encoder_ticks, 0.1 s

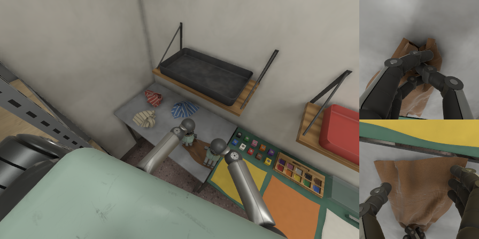R joints 9 7 -33 88 -33 -81 -111, 465 -44 41, 18 0 -98, -98 4 -18, 94, tips 0 -56 145, 23 57 147, 0 56 147, -23 57 146. L joints 6 0 -13 84 -12 -84 -147, 504 125 32, 10 -2 -100, 99 14 9, 0, tips 0 3 142, 23 12 141, 0 -13 149, -23 9 141. Torso joints 865. Base. Head 23 54. Camera 120 27 842, 54 23 -81, 39 -92 0
2148,2129,1667,3047,1672,1127,780,94,0,-56,145,23,57,147,0,56,147,-23,57,146,2114,2047,1898,3004,1910,1095,380,0,0,3,142,23,12,141,0,-13,149,-23,9,141,865,0,0,2048,2307,2667

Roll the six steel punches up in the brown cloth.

2192,2042,1785,2939,1629,1076,739,94,0,-56,145,23,56,147,0,55,147,-23,56,147,2115,2047,1898,3003,1910,1096,380,0,0,-13,133,23,12,140,0,8,140,-23,10,140,865,0,0,2048,2305,2666
